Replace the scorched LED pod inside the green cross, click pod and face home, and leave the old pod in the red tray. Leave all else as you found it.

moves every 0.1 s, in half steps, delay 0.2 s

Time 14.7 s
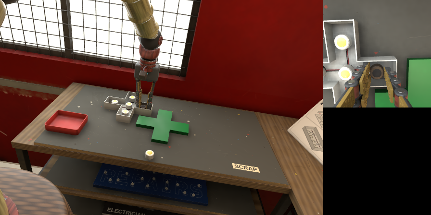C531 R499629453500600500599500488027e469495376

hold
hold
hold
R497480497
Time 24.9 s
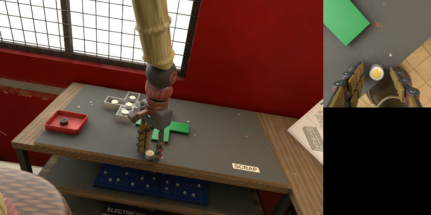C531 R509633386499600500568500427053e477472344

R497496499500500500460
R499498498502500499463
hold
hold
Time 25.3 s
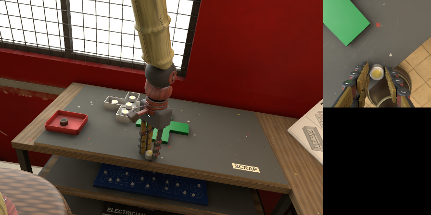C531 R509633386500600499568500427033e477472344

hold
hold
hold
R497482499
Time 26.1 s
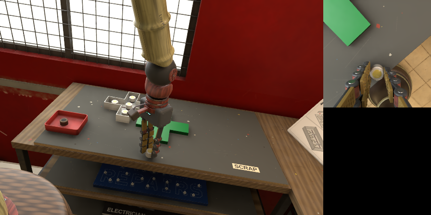C531 R509630386500600500568500427026e476470342

R491468545498486501500
R489488573498478501500
R487496592500474500500
R483498602502472499500
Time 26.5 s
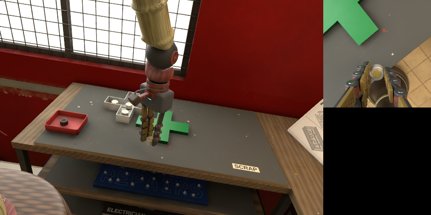C531 R508620390500600500573500432026e472466341

R481496602503470501500
R481494602503470501500
R482494602502470499500
R482496604502470499500
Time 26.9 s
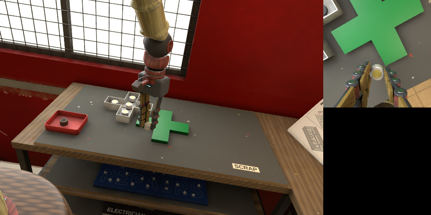C531 R506620412500600499585499448026e471472352

R482496604502470499500
R485496599503472501500
R484496591503474501500
R486496578504478499500
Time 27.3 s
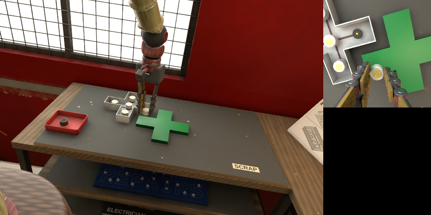C531 R503620431500600499594500465026e469480363

R489498558504482499500
R492506534502488499500
R497512516502492499500
hold
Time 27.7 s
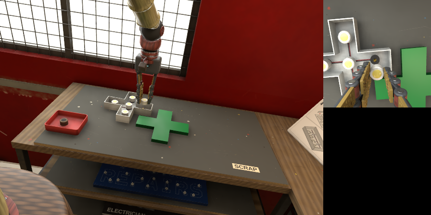C531 R500620451500600499599500484026e468488372

hold
hold
hold
R499508498
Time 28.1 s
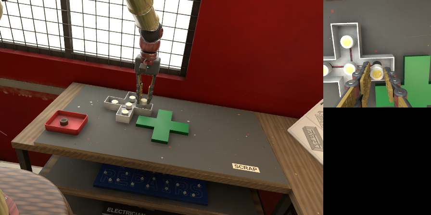C531 R499622453500600500599500487026e468490374

R499520496
R499528496
R497526497500502500500
R497522497
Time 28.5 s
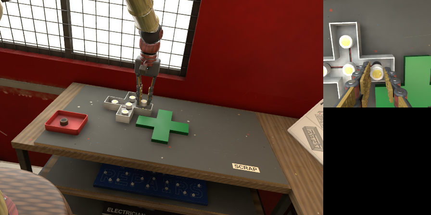C531 R500625453500600500599500487026e469491374

R497514497
R497510497
R499512496
R499518496
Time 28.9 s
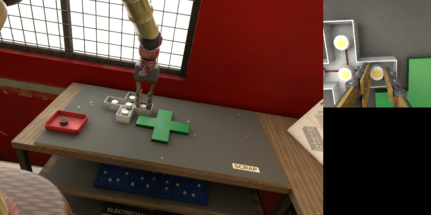C531 R499630453500600500599500486026e469494376

R496526495
R496530495
R496534495
hold
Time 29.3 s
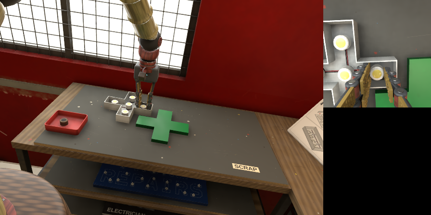C531 R499630453500600500599500486026e469495376

hold
R499520496
R499508496
R499500498
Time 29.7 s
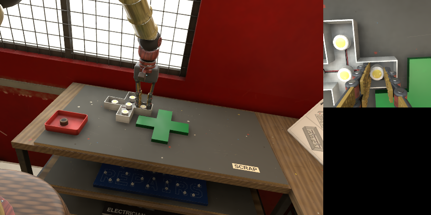C531 R499630453500600500599500486026e469496377

R499494498
R499492498
hold
hold
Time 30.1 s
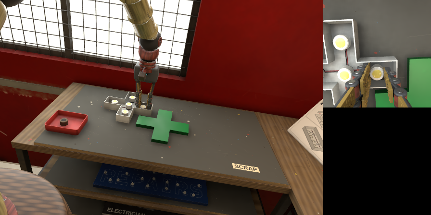C531 R499630453500600499599500486026e469495376

R499494498
R499496498500500500511
hold
hold
hold
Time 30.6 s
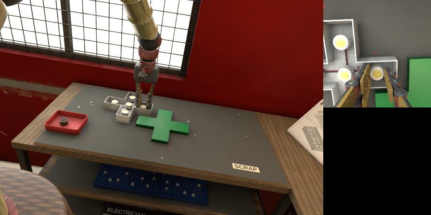C531 R499630453500600500599500487026e469495376

hold
hold
hold
hold
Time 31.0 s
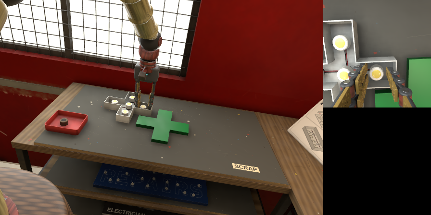C531 R500630453500600500599500486037e469495376

R497482497
R497466497500498500500
R500452494500490500500
R507450487500480500540
R519462475500472500540
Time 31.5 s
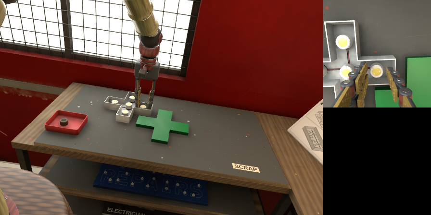C531 R500626453500600500599500488037e469493375

R530478463500468500540
R536494453500464500540
R536496453500464500540
R535498451500464500540
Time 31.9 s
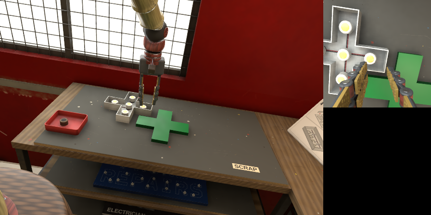C531 R504620447500600500600500509042e470487371

R536496453500464500540
R536496453500464500540
R536498453499464498540
R533504456499466498540
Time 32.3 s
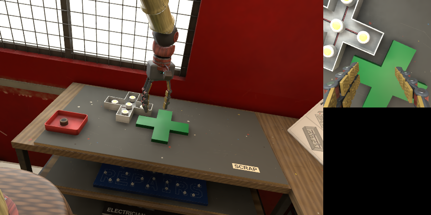C531 R512620437499600500594501535076e474484365

R528512462499468498540
R516518478500474500535
R505518490498482501500
R499510496
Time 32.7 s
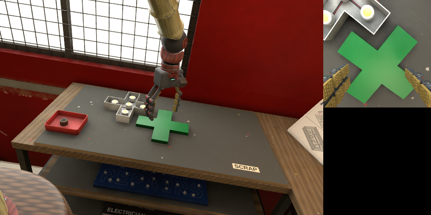C531 R519623429500600500582500557111e478483362

R497500499499498498500
hold
R497496497
R499500496
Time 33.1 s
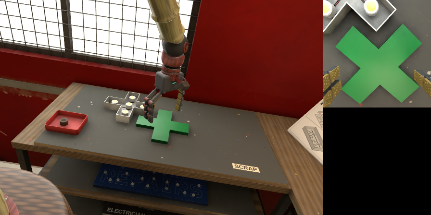C531 R520625429500600499579500561132e479484362

R499514496
R497530497
R495542497
R497544499
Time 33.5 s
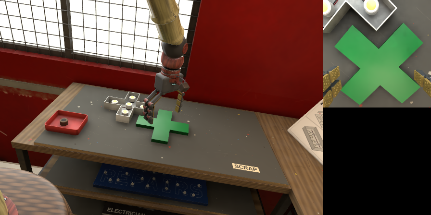C531 R520627429500600499579500561132e480485363

R497536497
R499520496
R497506499
hold
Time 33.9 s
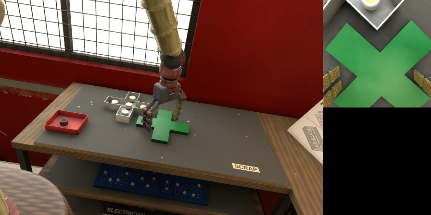C531 R519636429500600499579501561132e481491366

hold
R499496498502500499460
R499496498502500499460
R499496496500500500460
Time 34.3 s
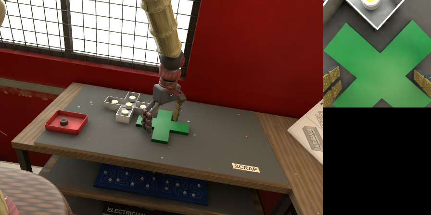C531 R519637429500600499579500561132e481491366

hold
R497496499500500500460
R497496499500500500460
R497496497500500500460
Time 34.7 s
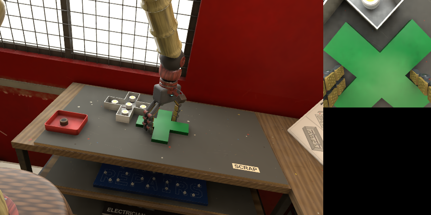C531 R519637428500600500579500561121e481491366

R497496497500500500490
R497498499500500500490
R499498498500500500490
hold
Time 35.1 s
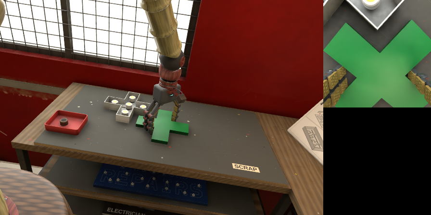C531 R519637429500600500579500561115e481491366

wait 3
R497482499
R497462499
R496440501
R490430503
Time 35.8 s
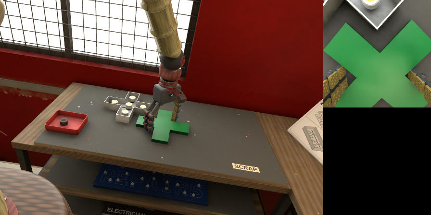C531 R519636428500600500579500561115e481491366

R475442514
R458464528
R434486544
R417492557
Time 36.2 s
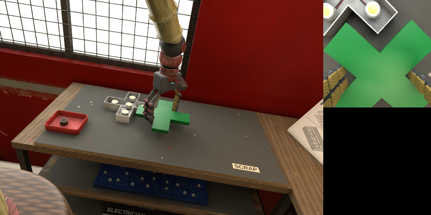C531 R517624430500600500579500561115e478484362

R408496562
R408494562
R412494559503502501500
R419496555
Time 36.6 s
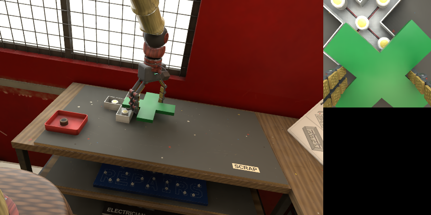C531 R504623440500600499579500561115e469485368

R430500545
R446502536
R469512520
R488516508
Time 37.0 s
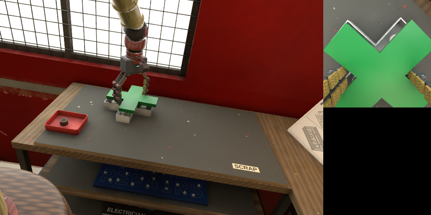C531 R485623453500600500580500560115e461488374

R496510499
hold
hold
hold
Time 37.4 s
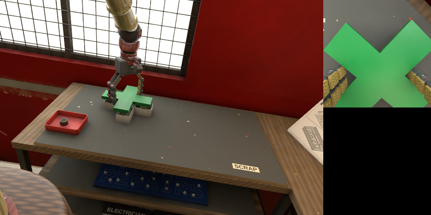C531 R481627456500600500580500560115e459491377

R506500492
R510504486
R510508484
R507508487
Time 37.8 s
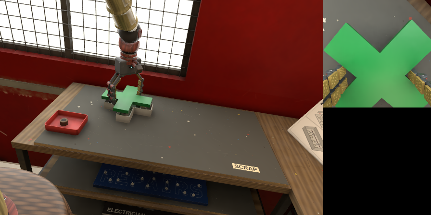C531 R481627456500600500580500560115e459490376

R504508492
R501508496
R499504498
hold
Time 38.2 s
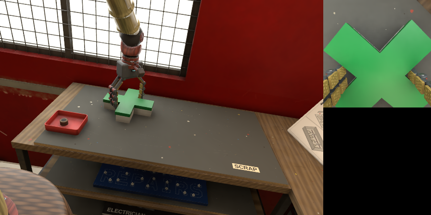C531 R483629454500600500580500560115e460491376

hold
hold
hold
R499500498
R499506498
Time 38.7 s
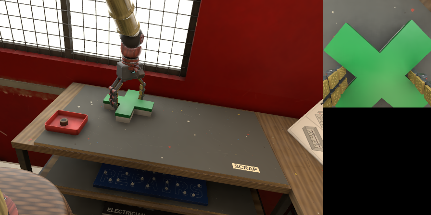C531 R483630454500600500580500560115e461492376

R499510496
R499512496
R498518494
R498524494
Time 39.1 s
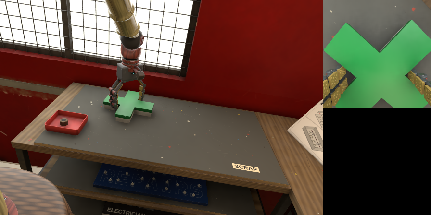C531 R483631454500600500580500560115e461492377

R498528494
R498530494
hold
hold
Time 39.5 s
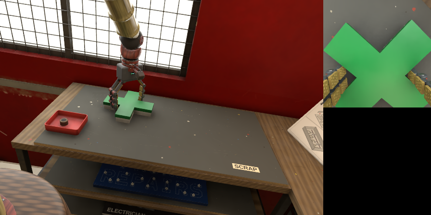C531 R483632454500600500580500560115e461494378

R498518494
R499506496
R499498496
R499492496
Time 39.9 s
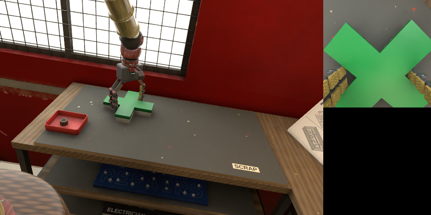C531 R483632454500600500580500560115e461494378

hold
hold
R499494498
R499496498500500500517
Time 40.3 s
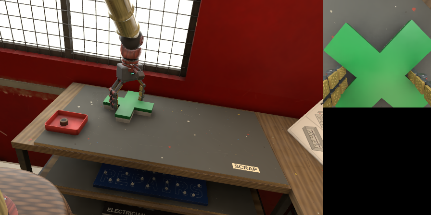C531 R483632454500600500580500560115e461493377

hold
hold
hold
hold
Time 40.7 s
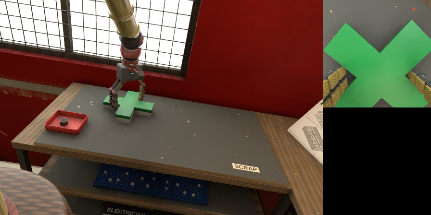C531 R483632454500600500580500560115e461493377

hold
hold
hold
hold
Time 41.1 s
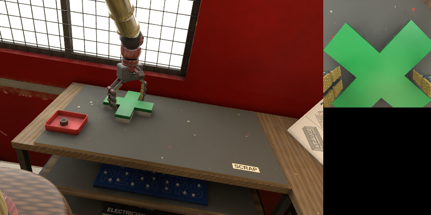C531 R483631454500600500580500560132e461493377

hold
R499482496
R499468496
R499456498505500494500
R499456498511500488500
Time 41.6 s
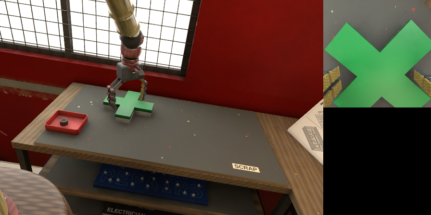C531 R483630454500600500580500560132e461492377

R499454498517500482500
R499454496522500476500
R498456494525500473500
R498458494525500473500
